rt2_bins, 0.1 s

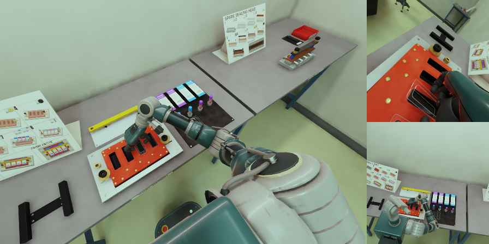R 459 -1 912, -6 0 -100, -9 100 1, 29, tips 15 17 106, 16 77 107, 6 45 66, -10 42 60, -22 40 54. Base. Head -30 56. Camera 115 -39 1541, 48 -28 -83, -50 -87 0

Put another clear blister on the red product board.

0 127 128 129 125 138 130 179 128 128 128 128 128 128 128 128 130 128 129 129 128 128 129 128 128 128 128 128
